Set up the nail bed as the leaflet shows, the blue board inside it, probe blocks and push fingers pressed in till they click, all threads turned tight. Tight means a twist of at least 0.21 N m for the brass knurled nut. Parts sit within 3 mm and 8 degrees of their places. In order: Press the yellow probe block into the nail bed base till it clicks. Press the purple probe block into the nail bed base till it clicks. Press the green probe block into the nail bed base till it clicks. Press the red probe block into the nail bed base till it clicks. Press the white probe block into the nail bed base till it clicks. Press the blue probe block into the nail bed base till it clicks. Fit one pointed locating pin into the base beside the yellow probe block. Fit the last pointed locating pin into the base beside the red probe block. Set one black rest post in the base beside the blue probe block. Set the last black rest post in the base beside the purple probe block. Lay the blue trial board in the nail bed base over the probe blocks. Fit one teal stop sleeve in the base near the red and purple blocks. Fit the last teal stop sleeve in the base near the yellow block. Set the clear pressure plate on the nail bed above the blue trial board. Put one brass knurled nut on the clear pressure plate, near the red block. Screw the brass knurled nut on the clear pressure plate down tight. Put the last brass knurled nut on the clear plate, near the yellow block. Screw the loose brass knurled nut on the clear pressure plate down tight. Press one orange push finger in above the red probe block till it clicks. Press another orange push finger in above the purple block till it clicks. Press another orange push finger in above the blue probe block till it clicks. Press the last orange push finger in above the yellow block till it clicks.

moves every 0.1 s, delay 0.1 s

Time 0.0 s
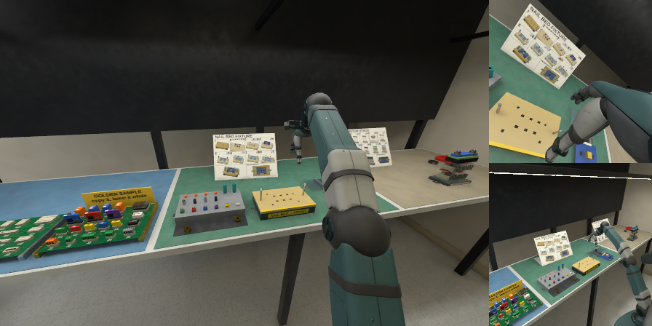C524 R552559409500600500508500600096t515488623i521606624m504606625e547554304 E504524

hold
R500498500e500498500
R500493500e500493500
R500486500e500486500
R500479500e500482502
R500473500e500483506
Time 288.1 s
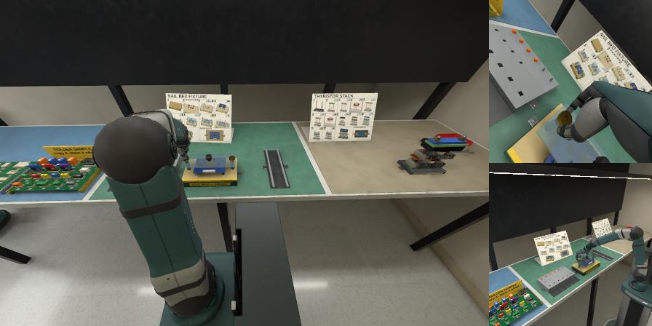C543 R427626400500600500473500596018t514523624i515567625m507545563e459534298 E408543

Rt500499500i500503500m500499504
Ri500503500m500500506
Rt501501500m499500506
Rm499500506
R499500500m500499505
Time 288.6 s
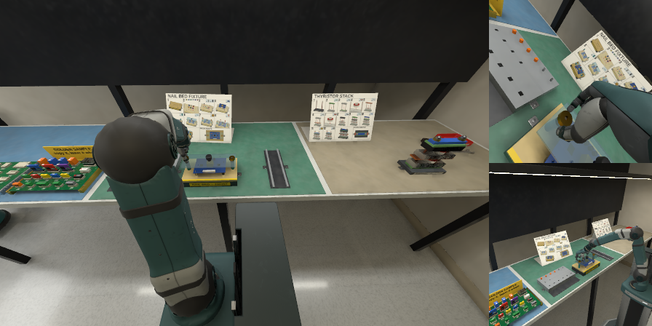C543 R427626400500600500473500596022t515522624i515572626m506544570e459534298 E408543

R491499496500498500500
R484499490500496500500m500500502
R490499482
R502500479
R511500490500502500500
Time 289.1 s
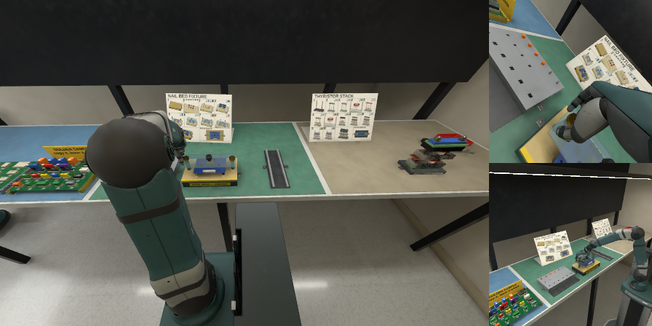C543 R423626395500600500470500595021t515522624i515572626m506544574e459533295 E408543

R516500505500504500500
R522500508499505500500i499495499
R527500506499505500500i499494499
R517500519500504500500i499488499
R499500534i499487499
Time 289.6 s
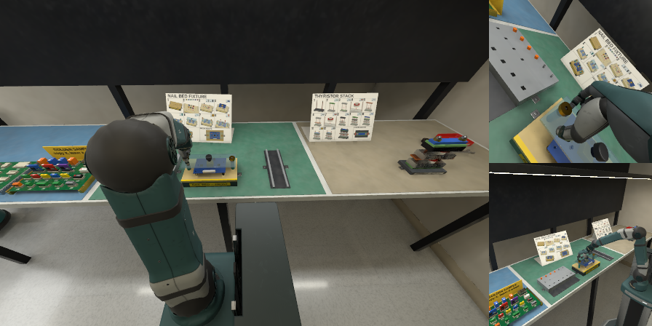C543 R431626396500600500476500597024t515522624i516578626m506544574e461532293 E408543

R486501526500498500500i499495499
R482501504500496500500i500501500
R478499493501495500500i500503500
R476500494500495500500t507505500
R489501482t509508500
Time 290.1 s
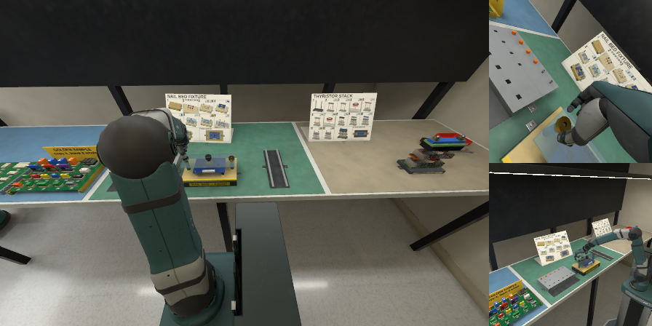C543 R423626403500600500471500596029t510514625i515571625m506544574e458535301 E408543

R506501467t507511499
R517499474501502501500t502505499
R518499496500504500500t499500500
R522501507499505500500t497498500
R526500506499506500500i499493499
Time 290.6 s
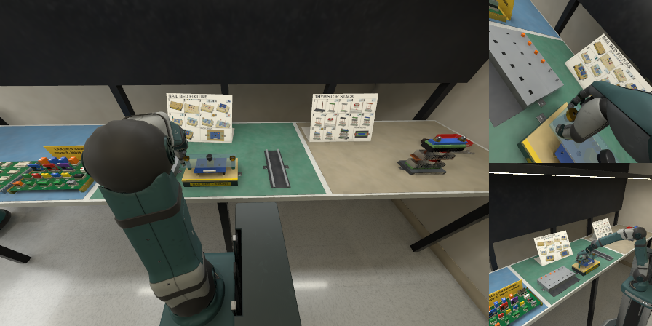C543 R427626395500600500472500596023t517523624i517578626m506544574e461533293 E408543

R517500518i499489499
R499500535i500487499
R486502527500498500500
R481501504500496500500i499500500
R478498492501495500500t503503500i500503500
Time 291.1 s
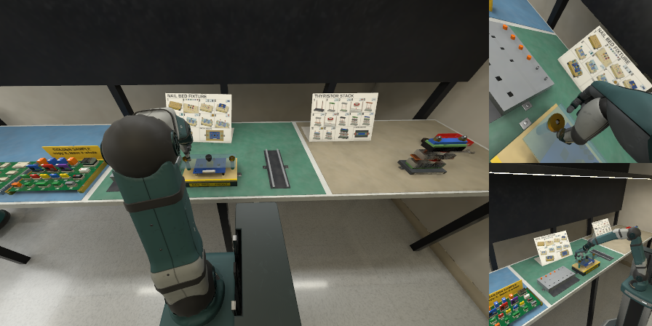C543 R428627404500600499475501597023t510518624i515569625m506544574e459535300 E408543

R477500494501496500500t508504501
R489501482t510508500
R506501466t507511500
R516499474500502500500t502506499
R518499497500503500500t499500500
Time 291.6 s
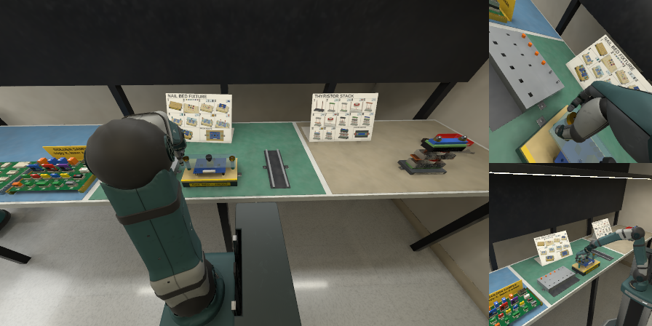C543 R424626394500600500470499595021t518523625i516574625m506544574e459533295 E408543

R521501508499505500500t498498500i499495500
R526500506499505500500t498498500i499493500
R516500518500504500500i498489499
R499501534i499487499
R486502526500499500500i499495499
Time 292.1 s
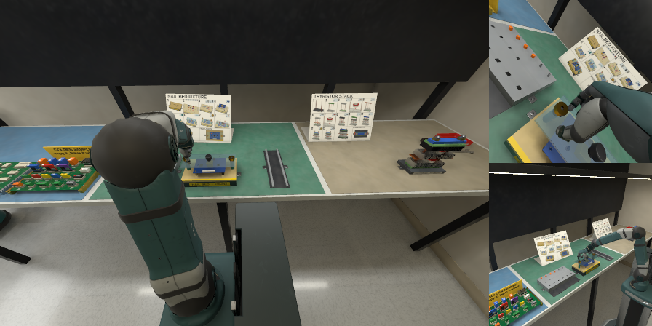C543 R431626401500600501476499597021t516522624i515572625m506544574e460533296 E408543

R482501504500496500500i500501500
R478498493501495500500i500503500
R477499494500495500500t507504500
R489500482t509508500
R506500466t507511499
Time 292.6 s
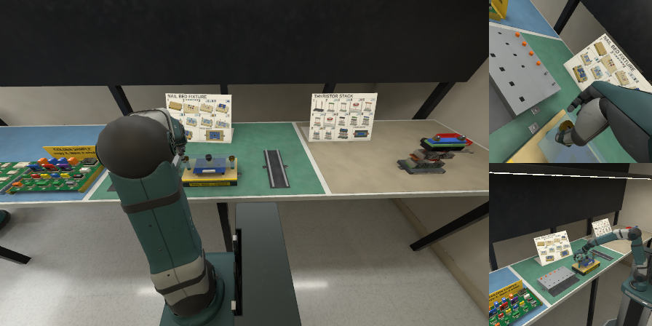C543 R422626402500600500470500595028t513515625i515572625m506544574e458535300 E408543

R516499474501502501500t502506500
R518500497500504500500t499500500
R522502508499505500500
R526501506499505500500t498498500i498492499
R516500517499504500500i499489499
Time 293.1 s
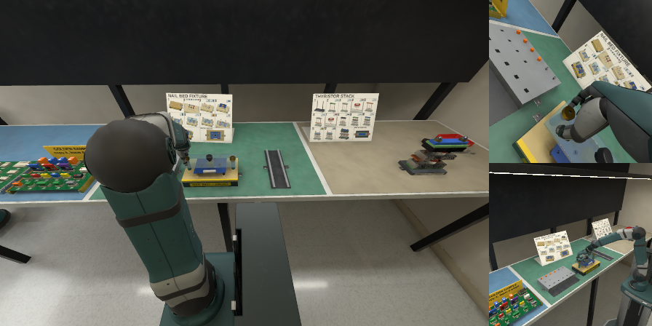C543 R429627395500600500474500597025t516522624i515581626m506544574e461533292 E408543

R500500535i500487499
R494501533i501494500
R498501515i500501500
Ri500503500
R500499499501500500500
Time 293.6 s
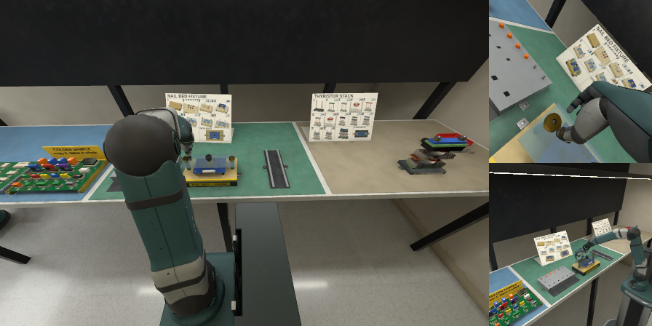C543 R430626406500600499477501597021t514520624i515570625m506544574e459535302 E408543

R499501500t502502500
R492500494500498500500
R484500489500496500500
R477500492500495500500t504502500
R476500495500495500500t509503500
